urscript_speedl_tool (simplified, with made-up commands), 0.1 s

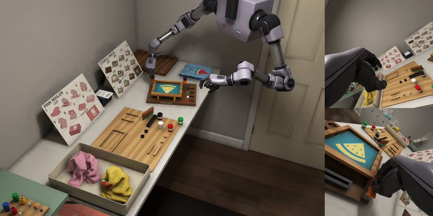R -59 1352 2282, 0 100 0, -17 0 -99, 20, tips 15 28 124, 22 63 125, 5 64 125, -12 42 57, -27 39 52. L 253 1038 1618, -52 84 12, 82 54 -20, 40, tips 15 -19 124, 23 -74 126, 5 -74 125, -11 -40 66, -27 -38 59. Base. Camera 1450, 1 59 81, 100 -1 0

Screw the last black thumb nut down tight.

right: speedl(in_tool([0.000, 0.000, 0.000, 0.00, 0.00, 0.00]), a=5)
right: rq_move(241)
right: set_thumb([0.011, 0.031, -0.030])
right: set_index([0.000, -0.019, -0.010])
right: set_middle([0.000, -0.019, -0.010])
right: set_ring([0.000, 0.000, 0.000])
right: set_little([0.000, 0.000, 0.000])
left: speedl(in_tool([0.000, 0.000, 0.000, 0.00, 0.00, 0.00]), a=5)
left: rq_move(149)
left: set_thumb([0.000, 0.000, 0.000])
left: set_index([0.000, 0.000, 0.000])
left: set_middle([0.000, 0.000, 0.000])
left: set_ring([0.000, 0.000, 0.000])
left: set_little([0.000, 0.000, 0.000])
set_base([0.000, 0.000, 0.00])
